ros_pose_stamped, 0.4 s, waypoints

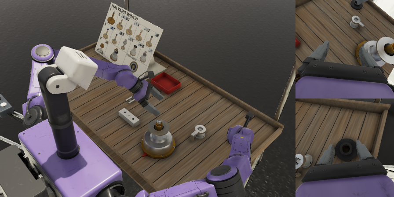R 729 -188 47, 64 36 -68, 49 -87 0, 68. L 548 130 107, 46 -57 -68, -78 -63 0, 94. Base. Camera -183 -618 1070, 50 56 -66, 75 -66 1
right_pose: {position: {x: 0.7289, y: -0.1876, z: 0.0474}, orientation: {x: -0.887, y: -0.233, z: -0.385, w: 0.101}}
right_gripper: {position: 0.0679}
left_pose: {position: {x: 0.5477, y: 0.1299, z: 0.1073}, orientation: {x: 0.828, y: -0.394, z: 0.360, w: 0.172}}
left_gripper: {position: 0.0940}
base: {forward: 0.0000, left: 0.0000, turn_left: 0.000}

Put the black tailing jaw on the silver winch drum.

right_pose: {position: {x: 0.7368, y: -0.1842, z: 0.0259}, orientation: {x: -0.888, y: -0.238, z: -0.381, w: 0.102}}
left_pose: {position: {x: 0.5478, y: 0.1296, z: 0.1074}, orientation: {x: 0.828, y: -0.394, z: 0.360, w: 0.172}}
base: {forward: -0.0001, left: 0.0000, turn_left: 0.000}
